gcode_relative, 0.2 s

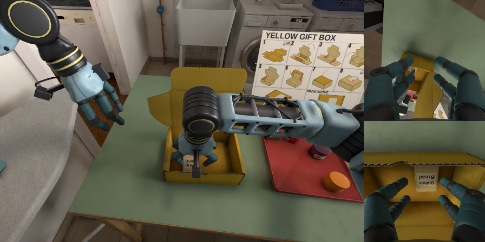R 389 -20 66, 16 1 -99, 0 100 1, 53, tips 19 -35 131, 19 35 131, -19 35 131, -19 -35 131. L 413 185 200, 1 -26 -97, 94 33 -8, 35, tips 19 26 131, 19 -25 131, -19 -25 131, -19 25 131. Base. Head 2 47. Camera 133 4 493, 68 2 -73, 4 -100 0

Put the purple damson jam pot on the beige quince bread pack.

T1 G91 G1 X2.1 Y-41.3 Z21.3 A0.1 B-0.1 C-1.5 S53.8
T1 M100 (thumb) 0.0 -2.8 1.0
T1 M100 (index) 0.0 6.0 1.0
T1 M100 (middle) 0.0 6.0 1.0
T1 M100 (ring) 0.0 -5.9 1.0
T2 G91 G1 X-0.1 Y0.4 Z-0.1 A0.0 B0.0 C0.0 S34.9
